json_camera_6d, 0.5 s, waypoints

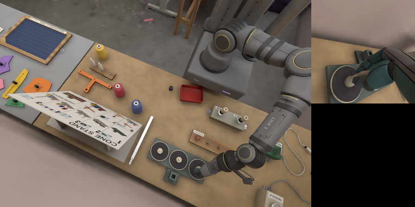R 190 275 639, -5 38 92, -95 26 -16, 10, tips 14 28 104, 18 49 105, 4 52 105. Base. Camera 761, 5 -36 -93
{"arm": {"position": [0.190, 0.275, 0.639], "rotation": [0.301, 0.886, -0.353, -0.953, 0.261, -0.157], "gripper": 0.010, "thumb": [0.014, 0.028, 0.104], "index": [0.018, 0.049, 0.105], "middle": [0.004, 0.052, 0.105]}, "base": [0.000, 0.000, 0.000]}

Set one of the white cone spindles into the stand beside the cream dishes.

{"arm": {"position": [0.189, 0.275, 0.637], "rotation": [-0.443, 0.818, -0.367, -0.893, -0.437, 0.105], "gripper": 0.000, "thumb": [0.013, 0.037, 0.101], "index": [0.018, 0.046, 0.103], "middle": [0.004, 0.047, 0.104]}, "base": [0.000, 0.000, 0.000]}
